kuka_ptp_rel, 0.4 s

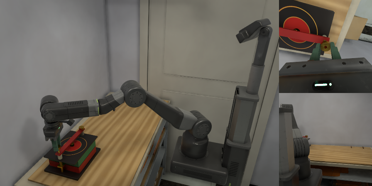R joints -37 63 24 0 93 -161, 678 387 189, 0 0 -100, -31 95 0, 27. Torso joints 447. Base. Camera 25 1100 896, 29 -86 -43, -95 -32 0

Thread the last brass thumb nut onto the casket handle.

PTP_REL {A1 0.13, A2 -0.24, A3 0.64, A4 0.00, A5 -0.40, A6 -0.13}
GRIP(0.1)
